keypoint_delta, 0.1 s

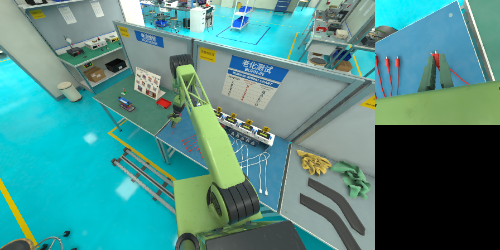R -156 1012 758, -32 87 -38, -75 1 67, 11. Base. Head -10 52. Camera 1088, 0 79 62, 100 0 0

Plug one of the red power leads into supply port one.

R507500502464500527488500520 B500500500
